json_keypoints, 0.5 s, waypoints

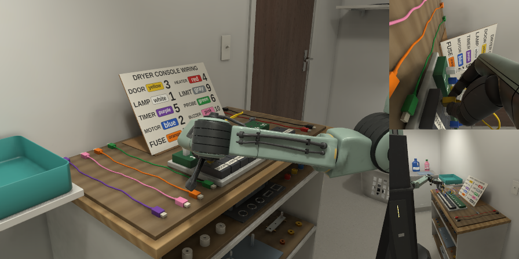R 253 -518 931, -77 -6 -63, -11 -97 23, 0, tips 16 43 147, 22 68 150, 8 54 76, -14 52 68. Base. Camera 884 -50 1267, -73 -60 -32, -63 77 0
{"arm": {"points": [345.7, -510.5, 1006.5, 254.3, -508.0, 928.2, 252.0, -527.3, 932.8], "thumb": [16.4, 43.5, 147.0], "index": [22.0, 67.7, 150.1], "middle": [8.1, 54.2, 76.0], "ring": [-13.5, 52.2, 67.5]}, "base": [0.0, 0.0, 0.000]}

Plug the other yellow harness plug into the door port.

{"arm": {"points": [349.1, -502.9, 990.1, 254.4, -505.6, 915.7, 252.3, -524.5, 921.8], "thumb": [22.6, 73.4, 135.0], "index": [28.0, 34.7, 134.1], "middle": [8.1, 53.3, 76.5], "ring": [-13.5, 52.3, 67.6]}}
